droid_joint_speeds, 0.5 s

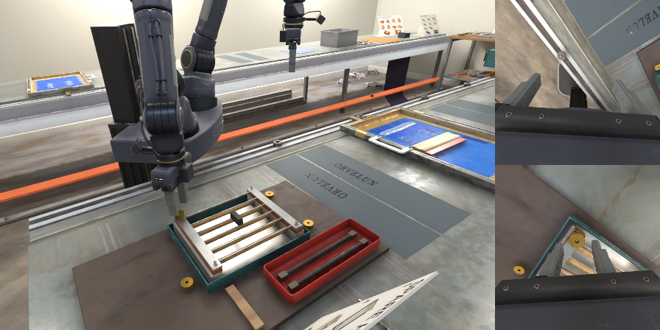R joints 28 16 -43 126 9 23 113, 177 -475 101, 0 0 -100, 15 99 0, 42. L joints -33 27 -6 88 -16 75 34, 442 57 330, 0 0 -100, 0 -100 0, 110. Torso joints 590. Base. Camera 440 -1064 544, -13 87 -48, 99 13 -3

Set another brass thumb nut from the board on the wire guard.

[-0.18, -0.04, 0.34, -0.19, -0.51, 0.27, -0.88, 0.62, 0.00, 0.00, 0.00, 0.00, 0.00, 0.01, 0.00, 0.00, -0.002, 0.000, 0.000, 0.000]
